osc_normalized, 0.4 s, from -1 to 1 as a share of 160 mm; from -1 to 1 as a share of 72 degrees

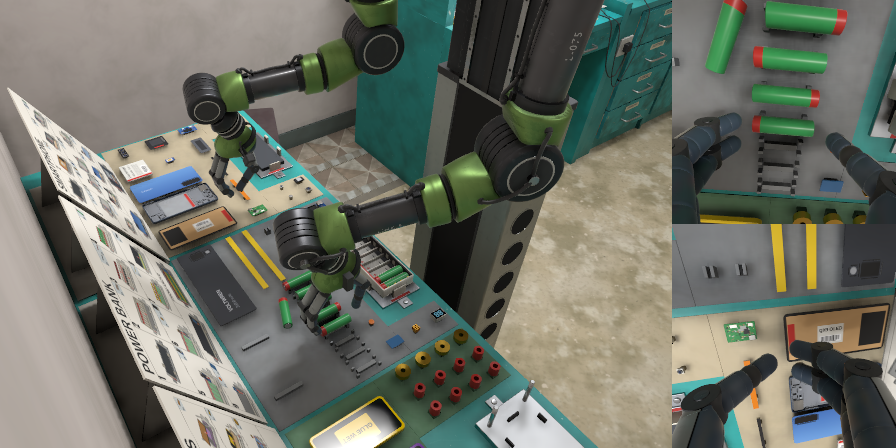R 322 -314 892, 14 -1 -99, 99 1 14, 11, tips 0 -15 145, 12 14 146, -12 14 147. L 314 77 851, 0 0 -100, -100 0 0, 76, tips 0 47 145, 12 -46 147, -12 -47 147. Base. Camera 695 623 1670, -42 -61 -67, -83 56 2

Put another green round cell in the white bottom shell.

[0.000, 0.000, 0.000, 0.000, 0.000, 0.000, 0.83, 0.000, 0.000, 0.000, 0.000, 0.000, 0.000, 0.000, 0.000, 0.000, 0.003, 0.004, -0.078, 0.000, 0.000, 0.000, -0.21, 0.000, 0.000, 0.000, 0.000, 0.000, 0.000, 0.000, 0.000, 0.000, 0.000, 0.000, 0.000]
